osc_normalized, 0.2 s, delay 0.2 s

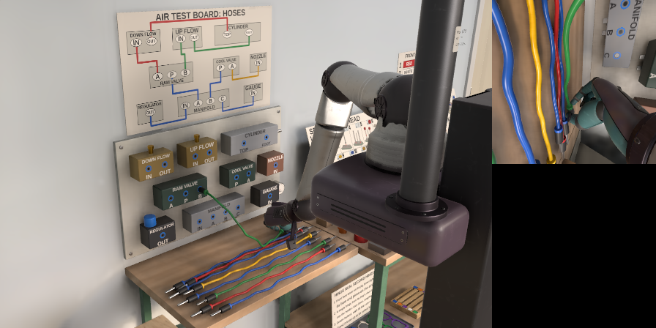R 579 -212 864, 32 -63 -70, 89 46 0, 8, tips 14 30 124, 15 63 125, 6 44 75, -10 41 66, -21 39 59. Base. Camera -405 790 1604, 71 -61 -35, -66 -75 0

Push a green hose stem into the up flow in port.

[0.000, 0.000, 0.000, 0.000, 0.000, 0.000, 0.92, 0.004, 0.028, -0.002, 0.009, -0.027, 0.003, 0.000, 0.000, 0.000, 0.000, 0.000, 0.000, 0.000, 0.000, 0.000, 0.000, 0.000, 0.000]
